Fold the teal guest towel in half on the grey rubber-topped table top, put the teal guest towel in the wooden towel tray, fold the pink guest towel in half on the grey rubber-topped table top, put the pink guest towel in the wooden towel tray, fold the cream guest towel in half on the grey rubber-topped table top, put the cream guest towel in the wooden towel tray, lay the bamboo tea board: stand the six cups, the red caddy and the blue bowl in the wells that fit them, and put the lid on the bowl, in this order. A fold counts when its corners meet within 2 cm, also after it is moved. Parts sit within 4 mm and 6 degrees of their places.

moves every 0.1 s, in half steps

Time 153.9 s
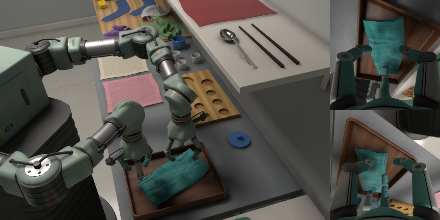C540 R467699412500600500472500596044t500470647i526515646m474515647e424636356 L503699429500600498590499456067t500545647i537479646m467482646e474628494

hold
L496494498503500500500
hold
hold
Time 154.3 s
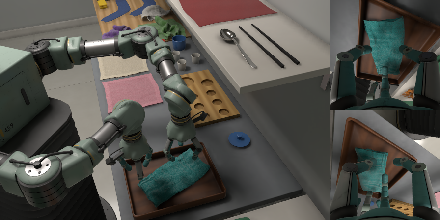C540 R467699412500600500472500596044t500470647i526515646m474515647e424636356 L503698428500600500590500456067t500545647i537479646m467482646e474627492

hold
R495496491500496500500 L504498502502500496500
R491494484500490500500 L511500506505500490500
R489492475500486500500 L519502510507500486500
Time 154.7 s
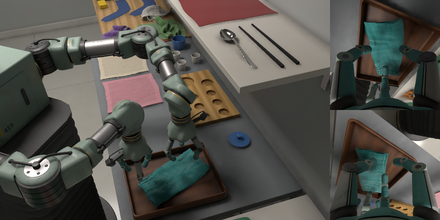C540 R466698411500600500470500595044t500470647i526515646m474515647e424636356 L504699429502600501590498456067t500545647i537479646m467482646e474627492

R488492471500482500500 L522502513508500482500
R489492470500482500500 L522502513508500482500
R489492472500482500500 L521502511508500485500
R491494481 L512502508506500489500
